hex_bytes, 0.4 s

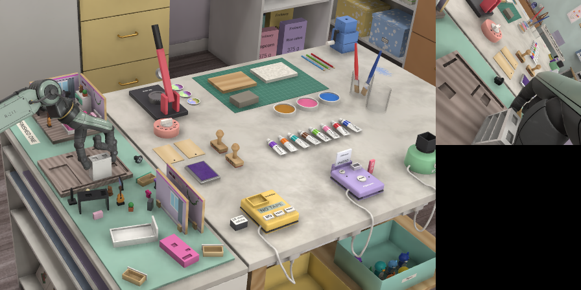R -275 1113 1681, 17 96 -24, 84 -2 54, 39, tips 20 16 148, 19 95 150, 8 54 76, -13 52 67. Camera 1951, 3 53 85, 100 -5 0

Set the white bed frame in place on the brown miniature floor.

7DE8007BC7FC8007F29FC8007F480080080F8008007F587B8017D8882
